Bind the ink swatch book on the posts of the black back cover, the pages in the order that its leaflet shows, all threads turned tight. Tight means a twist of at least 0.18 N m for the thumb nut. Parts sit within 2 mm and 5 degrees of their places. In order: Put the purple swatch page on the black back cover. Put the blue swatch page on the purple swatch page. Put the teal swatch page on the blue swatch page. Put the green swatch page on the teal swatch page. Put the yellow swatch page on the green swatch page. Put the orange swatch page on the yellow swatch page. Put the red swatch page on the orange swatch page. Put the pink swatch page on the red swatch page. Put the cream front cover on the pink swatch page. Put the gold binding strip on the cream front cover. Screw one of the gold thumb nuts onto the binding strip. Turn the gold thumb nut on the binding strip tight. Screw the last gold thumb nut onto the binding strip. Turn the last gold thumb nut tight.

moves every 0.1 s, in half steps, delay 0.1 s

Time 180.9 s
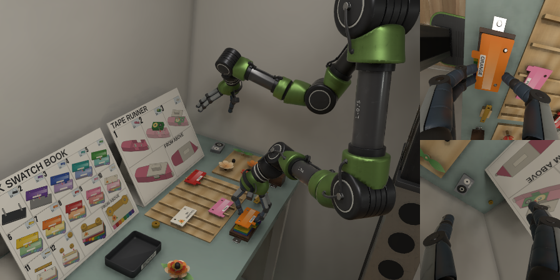C527 R524660629463590523416478451126t500425646i512574647m488574647e608617571 L554700518500600500407500536042t500529645i512471646m488469647e596619433

L500504500
L500510500
L502512499
L502510499t500493499i500507499m500507499
Lt500498500i500502500m500502500
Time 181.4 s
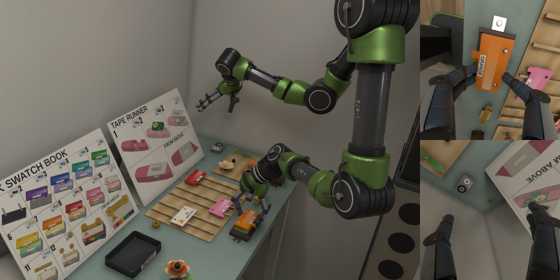C527 R524660629463590523416478451126t500425646i512574647m488574647e608617571 L554702518500600500407500536042t500529645i512471646m488469647e596619434

Lt500501500i500499500m500499500
Lt500502500i500498500m500498500
Lt500503500i500497500m500497500
Lt500503500i500496500m500496500
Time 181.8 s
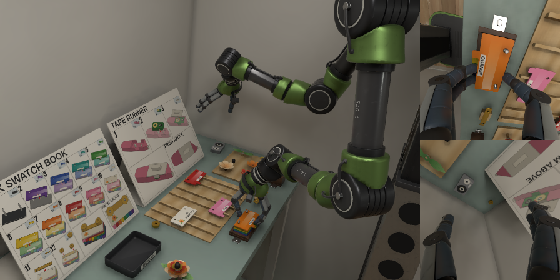C527 R524660629463590523416478451126t500425646i512574647m488574647e608617571 L554703518500600500407500536045t500531645i512470647m488467647e596619434

Lt500503500i500496500m500498500
hold
L502496499t500502500
L502484499
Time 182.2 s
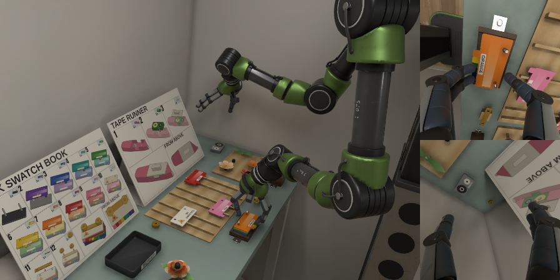C527 R524660629463590523416478451126t500425646i512574647m488574647e608617571 L554703518500600500407500536051t500534645i512466647m488465647e596619434

L500466500
L497446504504500503500
L492434514507500505500
L477444533517500509500
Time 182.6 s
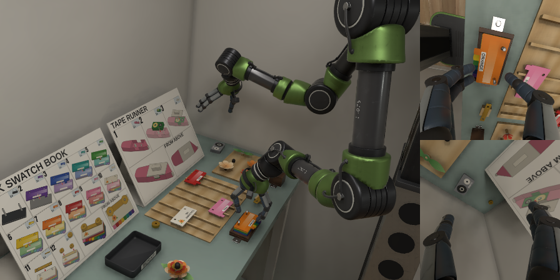C527 R524660629463590523416478451126t500425646i512574647m488574647e608617571 L553698518500600500407500536053t500535645i512466647m488465647e596619433

L461462556525502516500
L445478577532502521500
L436486591533504523500
L429490602530504520500
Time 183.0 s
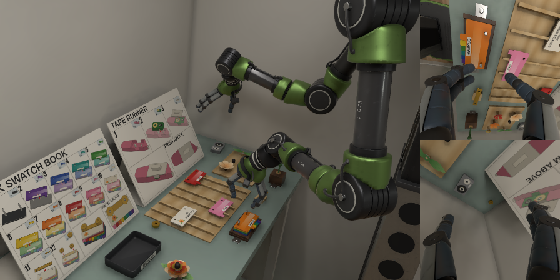C527 R524660629463590523416478451126t500425646i512574647m488574647e608617571 L548691526492599512408488536053t500535645i512466647m488465647e597619433

L424494609522504515500
L418496612515504510500
L416498616506504506500
L416498616496504500500
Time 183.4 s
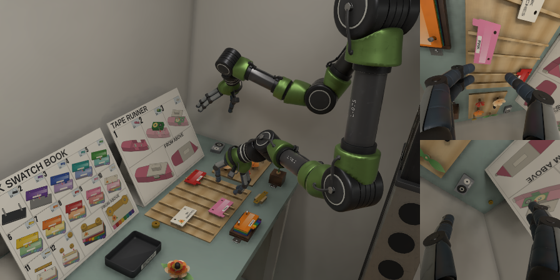C527 R524660629463590523416478451126t500425646i512574647m488574647e608617571 L535690544484595526410475536053t500535645i512466647m488465647e593622446

L418500615485502494500
L422502610476502486500
L426504606469502481500
L434506592465502478500
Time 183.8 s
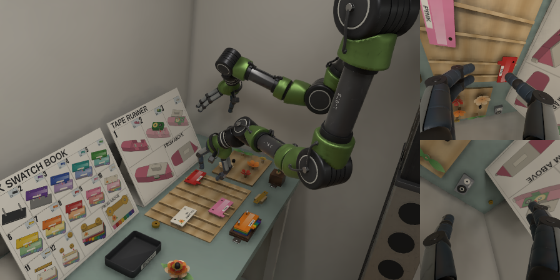C527 R524660629463590523416478451126t500425646i512574647m488574647e608617571 L520690563486597520410479539053t500535645i512466647m488465647e583622469

L446512576468502479500
L464530550478502485500
L481546527486500492500
L495548507
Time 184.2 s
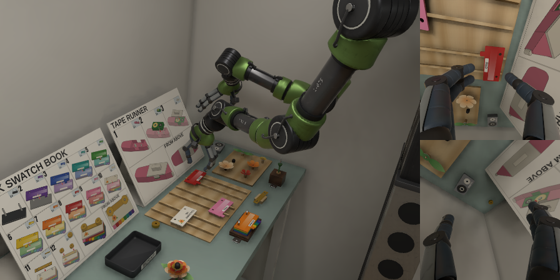C527 R524661629463590523416478451126t500425646i512574647m488574647e608617571 L510693576498600502409498542053t500535645i512466647m488465647e568614495

L500536500
L502520499
L502512499
hold
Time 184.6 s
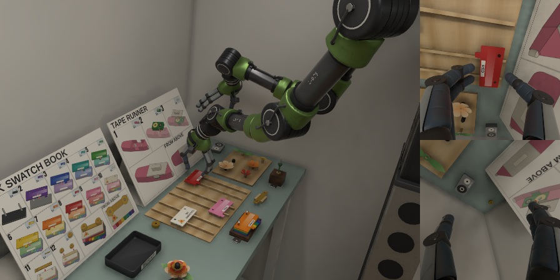C527 R524660629463590523416478451126t500425646i512574647m488574647e608617571 L510700577500600499409500542053t500535645i512466647m488465647e564610501

hold
hold
L501498497
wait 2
L501500497
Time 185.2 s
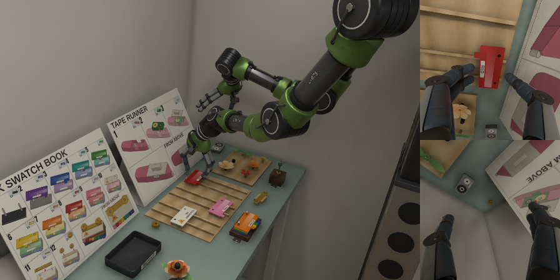C527 R524660629463590523416478451126t500425646i512574647m488574647e608617571 L509701578500600500409500542053t500535645i512466647m488465647e564610501

L500504500502502499500
L500510500
L500512500
L501514497
L501512497
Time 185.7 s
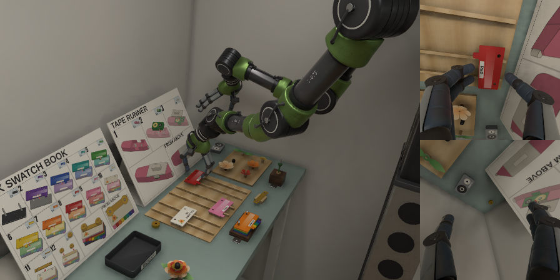C527 R524660629463590523416478451126t500425646i512574647m488574647e608617571 L509702578500600500409500543053t500535645i512466647m488465647e564609502

L501512497
L501512497
L502512499
L501514497
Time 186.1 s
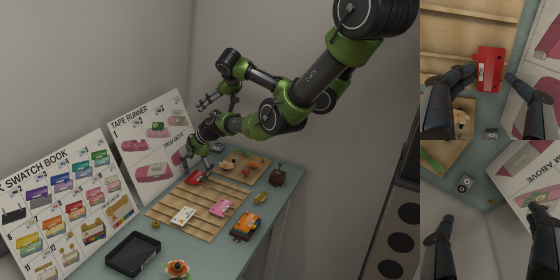C527 R524660629463590523416478451126t500425646i512574647m488574647e608617571 L509705578500600500410500543053t500535645i512466647m488465647e563608504

L502512499
L501510497
L501506497
hold
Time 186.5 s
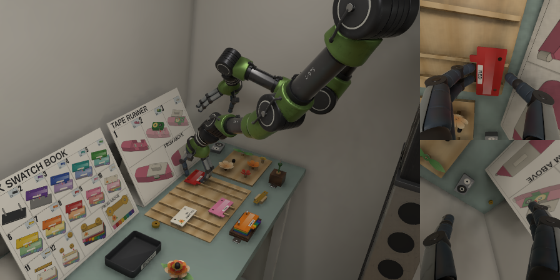C527 R524660629463590523416478451126t500425646i512574647m488574647e608617571 L509707578500600500410500543053t500535645i512466647m488465647e561606506

hold
Lm500501500
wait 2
Lt500495501i500505500m500505500
Lt500495500
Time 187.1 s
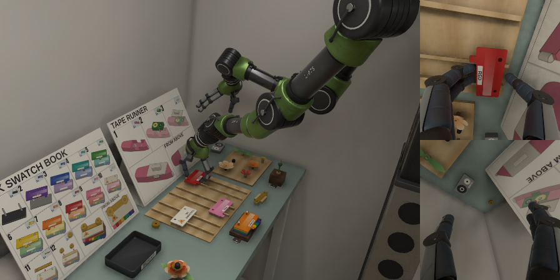C527 R524660629463590523416478451126t500425646i512574647m488574647e608617571 L509708578500600500410500543053t500535645i512466647m488465647e561606506

Lt500495500i500505500m500505500
Lt500495500i500505500m500505500
Lt500495500i500505500m500506500
Lt500501500i500501500
Lt500497499i500503499m500503499
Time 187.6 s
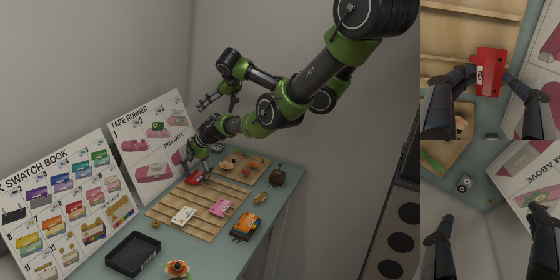C527 R524660629463590523416478451126t500425646i512574647m488574647e608617571 L509708578500600500410500543043t500530646i512469647m488469647e561606506

Lt500492498i500506499m500505499
Lt500487497i500509498m500508498
hold
L501496497i500510498m500509498
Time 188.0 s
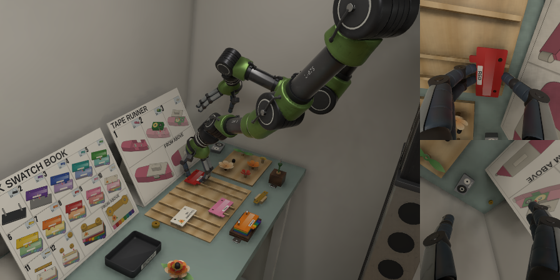C527 R524660629463590523416478451126t500425646i512574647m488574647e608617571 L509708578500600500410500543041t500528645i512470647m488470647e561606507

L501482497504502503500
L501462497
L503428496507500505500
L507402492513500507500
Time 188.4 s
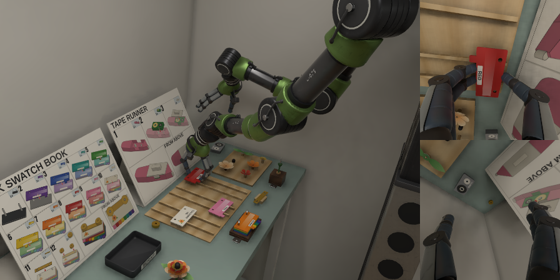C527 R524661629463590523416478451126t500425646i512574647m488574647e608617571 L509705578499600502410499543041t500528645i512470647m488470647e563608504

L516388480518500511500
L530394460520500512500
L551420435524500514500
L568450412527500515500
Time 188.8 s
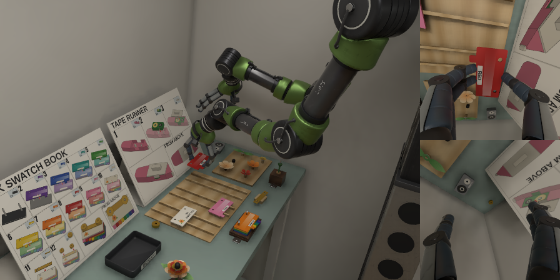C527 R524660629463590523416478451126t500425646i512574647m488574647e608617571 L512687575493599511410489542041t500528645i512470647m488470647e571616489

L578478394526500513500
L580492382520500512500
L579502375513502507500
L577508372505502504500
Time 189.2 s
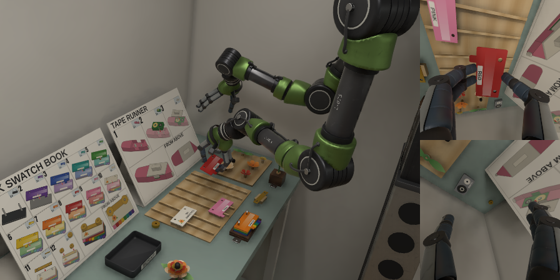C527 R524660629463590523416478451126t500425646i512574647m488574647e608617571 L524683558486596524411477540041t500528645i512470647m488470647e585623464

L574512374497502499500
L573516377491502496500
L571520380483502491500
L569526386477502488500
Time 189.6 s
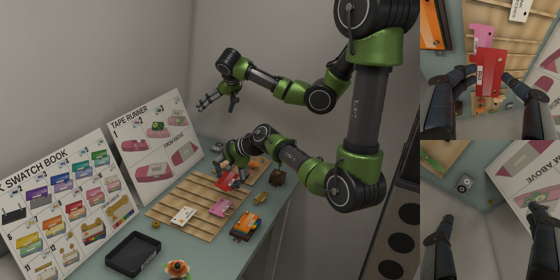C527 R524660629463590523416478451126t500425646i512574647m488574647e608617571 L536685538486596523412477542041t500528645i512470647m488470647e596621443

L566530392471502484500
L563534403470504483500
L553538418472504483500
L541542438477502488500
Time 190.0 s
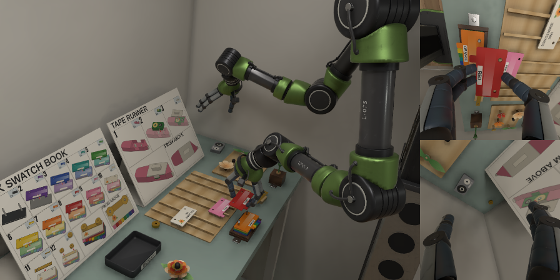C527 R524660629463590523416478451126t500425646i512574647m488574647e608617571 L547690520495600508411492545041t500528645i512470647m488470647e600618431

L527542462
L513538482
L506524494
L502512499
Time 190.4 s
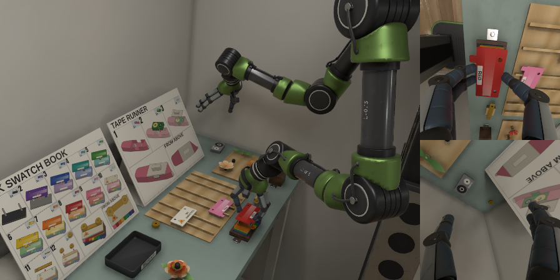C527 R524660629463590523416478451126t500425646i512574647m488574647e607617571 L552697513499600500411499546041t500528645i512470647m488470647e601617429

hold
L502500499
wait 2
L501500502499500498500
L501500502499498498500
hold
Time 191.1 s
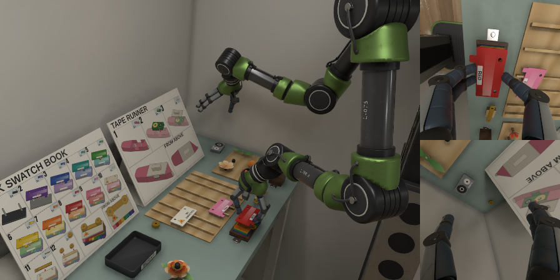C527 R524660629463590523416478451126t500425646i512574647m488574647e608617571 L552698513500600500411499546041t500528645i512470647m488470647e600617429

L501502502
L503504501
L502508499
L502508499
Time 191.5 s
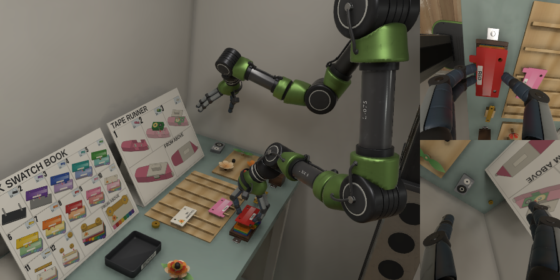C527 R524660629463590523416478451126t500425646i512574647m488574647e608617571 L552698514500600500411500545041t500528645i512470647m488470647e600617430

L502510499
L502508499
L502508499
hold
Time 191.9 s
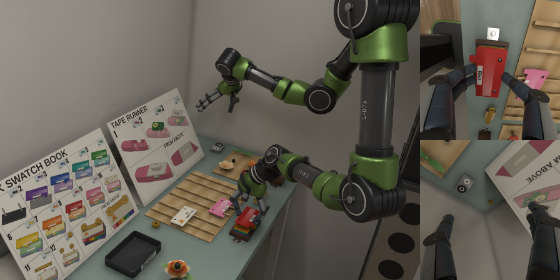C527 R524660629463590523416478451126t500425646i512574647m488574647e608617571 L552699514500600500411500545041t500528645i512470647m488470647e600617430

hold
L502500499
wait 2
L502502499
L502504499t500492498i500507498m500507498
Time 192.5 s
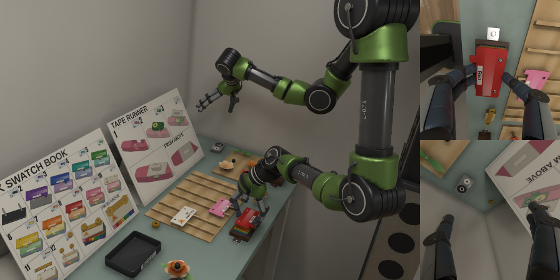C527 R524660629463590523416478451126t500425646i512574647m488574647e608617571 L552700514500600500411500545041t500528645i512470647m488470647e600617431

L502504499t500497500i500503500m500502500
Lt500501500i500499500m500499500
Lt500502500i500498500m500498500
L502500499t500503500i500497500m500497500
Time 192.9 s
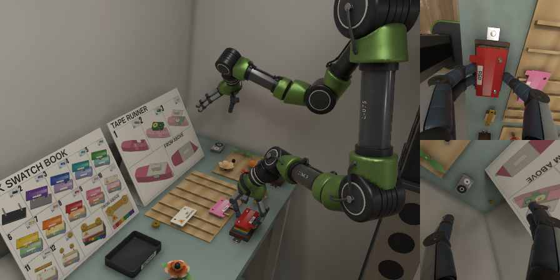C527 R524660629463590523416478451126t500425646i512574647m488574647e608617571 L552701514500600500411500545044t500530646i512469647m488469647e600618431

Lt500504500i500496500m500496500
Lt500504500m500497500
Lt500504500i500498500m500499500
L502498499
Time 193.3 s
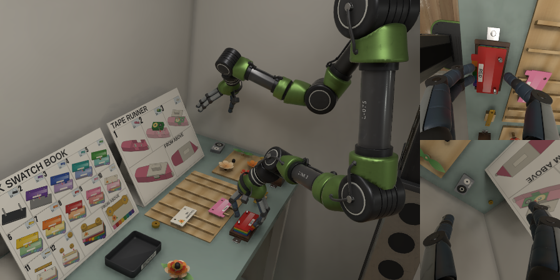C527 R524660629463590523416478451126t500425646i512574647m488574647e608617571 L552701514500600500411500545051t500534645i512465647m488465647e600618431

L502486499
L500472500
L497460506
L488456516500502500500
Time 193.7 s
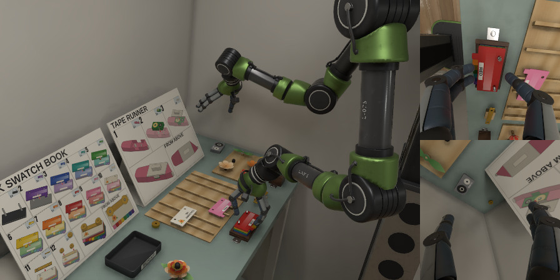C527 R524660629463590523416478451126t500425646i512574647m488574647e608617571 L552699514500600500411500545053t500536645i512465647m488465647e600617430

L470466537
L453482559500504500500
L434494578500506500500
L427500587500508500500
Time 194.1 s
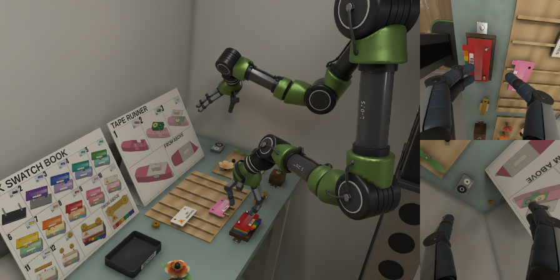C527 R524660629463590523416478451126t500425646i512574647m488574647e608617571 L546694520500600500411500547053t500536645i512465647m488465647e599619435

L430502583
L442506569501506502500
L464520546
L481534524
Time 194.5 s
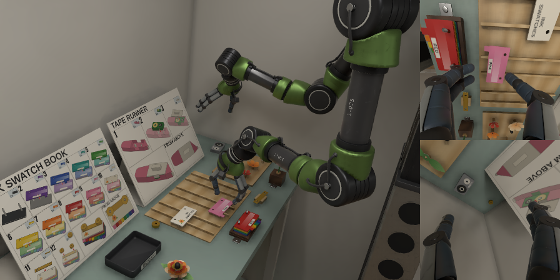C527 R524661629463590523416478451126t500425646i512574647m488574647e608617571 L535695534501600500413501550053t500536645i512465647m488465647e593622450

L493536508
L498528501500500500500
L500516500
L502510499
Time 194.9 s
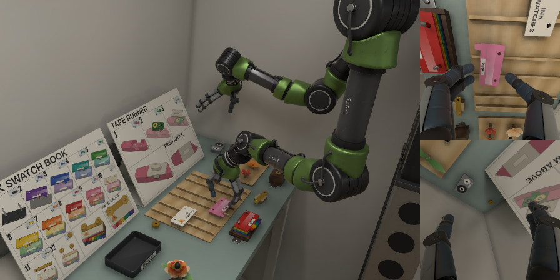C527 R524660629463590523416478451126t500425646i512574647m488574647e608617571 L533700536500600500414500550053t500536645i512465647m488465647e590623454

hold
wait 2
L502500499
L500504500
L499508498501500502500
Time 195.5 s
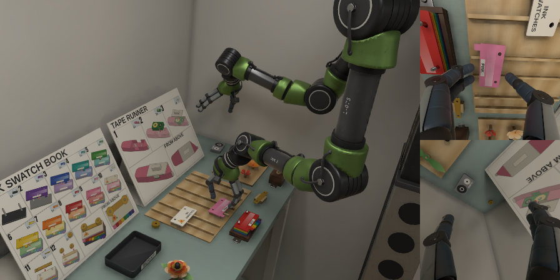C527 R524660629463590523416478451126t500425646i512574647m488574647e608617571 L533701536500600500414500550053t500536645i512465647m488465647e590623455

L499512498
L499514498
L500514500
L502514499
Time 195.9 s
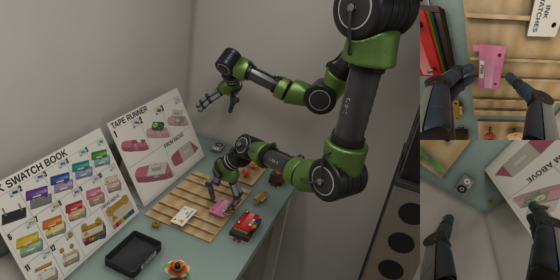C527 R524660629463590523416478451126t500425646i512574647m488574647e608617571 L533703536500600500414500550053t500536645i512465647m488465647e590623455

L502514499
L502514499
L500512500
L502514499
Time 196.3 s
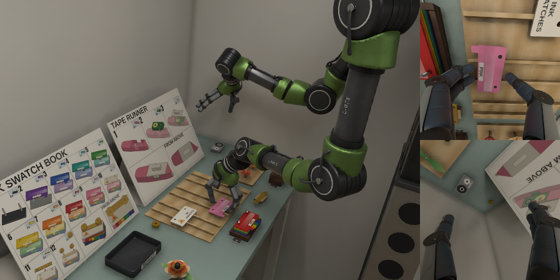C527 R524660629463590523416478451126t500425646i512574647m488574647e608617571 L533706536500600500414500550053t500536645i512465647m488465647e590623456

L502512499
L502508499
L502504499
L501502497
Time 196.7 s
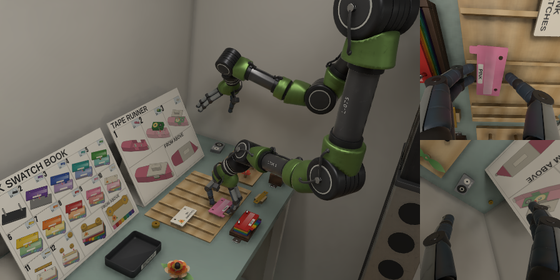C527 R524660629463590523416478451126t500425646i512574647m488574647e608617571 L533708536500600500414500550053t500536645i512465647m488465647e589623456

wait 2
Lt500495500i500505500m500505500
hold
Lt500495500i500505500m500505500
Lt500495500i500505500m500505500
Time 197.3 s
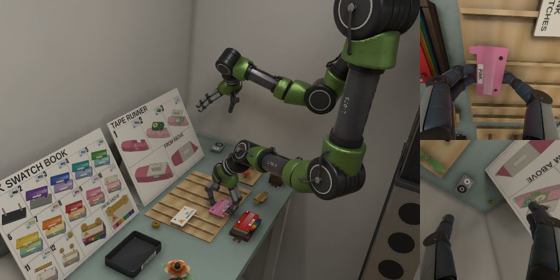C527 R524660629463590523416478451126t500425646i512574647m488574647e608617571 L533708536500600500414500550048t500533646i512467647m488467647e589623457

Lt500495500i500505500m500505500
Lt500499500i500505500m500501500
Lt500498499i500502499m500502499
Lt500493498i500505499m500506499
Lt500489497i500508498m500509498
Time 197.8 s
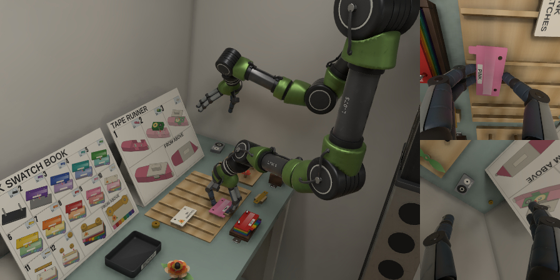C527 R524660629463590523416478451126t500425646i512574647m488574647e608617571 L533708536500600500414500550044t500530646i512469647m488469647e589623457

Lt500489497i500509498m500510498
L502498499
L502488499
L502470499
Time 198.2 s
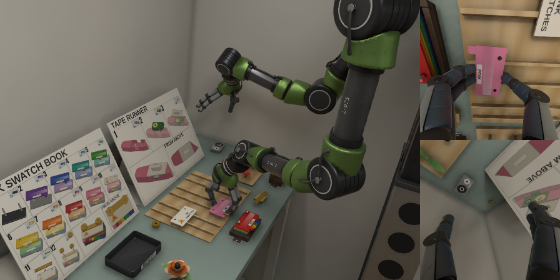C527 R524660629463590523416478451126t500425646i512574647m488574647e608617571 L533708536500600500414500550041t500528645i512469646m488469646e589623457

L502444499
L506428494
L517430481500498500500
L532446464
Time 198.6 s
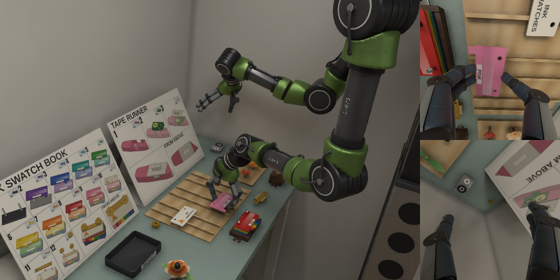C527 R524660629463590523416478451126t500425646i512574647m488574647e608617571 L533701536500600500414499550041t500528645i512469646m488469646e590623454

L554466440498496501500
L569480422498494501500
L578488415500494500500
L575492417500494500500
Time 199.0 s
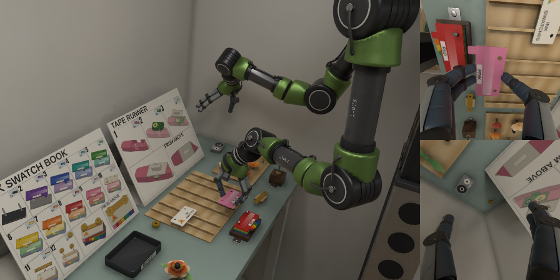C527 R524660629463590523416478451126t500425646i512574647m488574647e608617571 L540693528499600500413499549041t500528645i512469646m488469646e596621444

L560504432
L545518450
L526528472499498498500
L514530488
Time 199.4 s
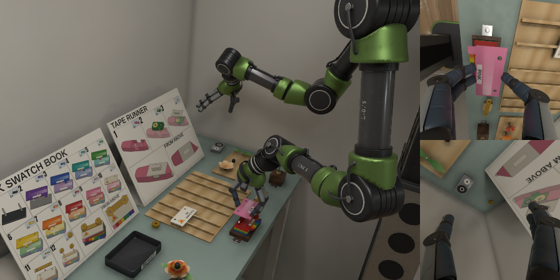C527 R524660629463590523416478451126t500425646i512574647m488574647e608617571 L551693516499600500411499546041t500528645i512469646m488469646e600617431

L505520497
hold
hold
hold
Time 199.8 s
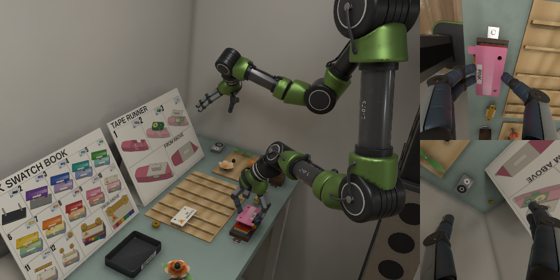C527 R524660629463590523416478451126t500425646i512574647m488574647e607617571 L552697514500600499411500546041t500528645i512469646m488469646e599617430

L502500499
L500500500502502499500
L498502501502504499500
L498504501
